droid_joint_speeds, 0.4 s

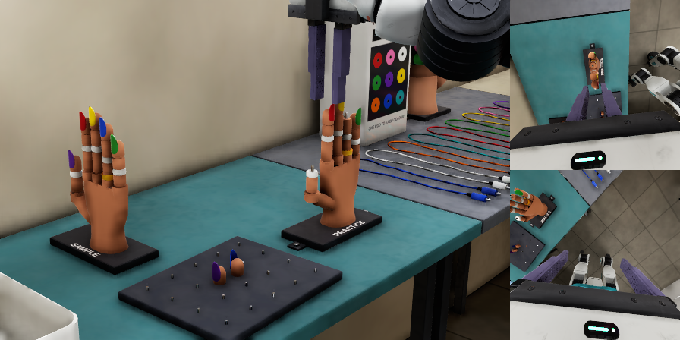R joints 116 5 -85 88 116 -98 86, 370 45 348, 0 0 -100, -1 -100 0, 128. L joints -44 122 44 96 -68 83 -8, 459 378 245, 0 0 -100, -58 -82 0, 30. Torso joints 374. Camera -824 390 553, 94 8 -32, 8 -100 0

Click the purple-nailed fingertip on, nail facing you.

[0.00, 0.00, 0.00, 0.00, 0.00, 0.00, 0.00, 0.00, 0.21, -0.37, -0.06, 0.28, -0.19, 0.18, -0.38, 0.80, 0.000]
